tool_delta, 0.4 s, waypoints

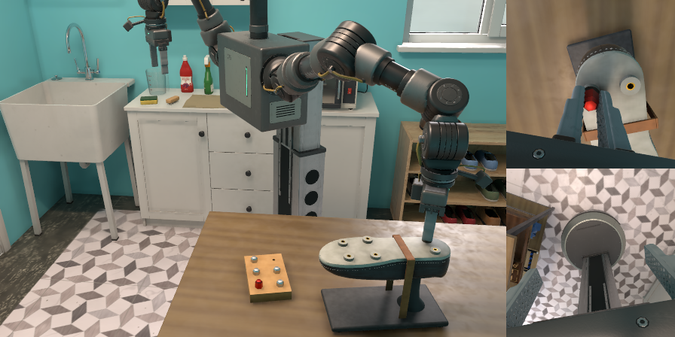R -310 327 1518, 0 100 0, -44 0 90, 110. L 364 539 837, 0 100 1, -41 1 -91, 15. Camera 726, -1 42 91, 100 1 0

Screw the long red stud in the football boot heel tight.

R500500500500500500500 L500500500500500586495
